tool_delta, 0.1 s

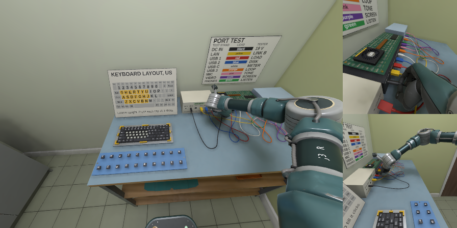R 321 533 552, 1 88 47, 100 1 -4, 0, tips 16 39 106, 19 55 108, 7 43 73, -10 40 65, -21 39 59. Base. Head -4 45. Camera 569, 0 71 71, 100 0 0

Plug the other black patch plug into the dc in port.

R509498502500501500500t502499501i500497499m500500500r500500499l500500500 B500500500
